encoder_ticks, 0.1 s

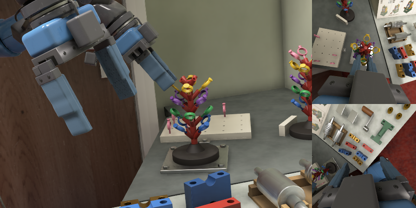R joints -2 -8 130 0 -102 31, 433 -205 213, 34 1 -94, -46 -87 -18, 94. L joints -14 -7 116 -5 -74 7, 501 125 173, 57 -7 -82, -12 -99 0, 22. Torso joints 788. Base. Camera 548 -781 350, -8 97 -24, 99 5 -11
2030,1958,3523,2051,892,2406,94,1883,1965,3370,1995,1206,2133,22,788,0,0,2048

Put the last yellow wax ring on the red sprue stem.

2030,1958,3522,2051,892,2406,94,1886,1972,3350,1996,1219,2131,21,788,0,0,2048
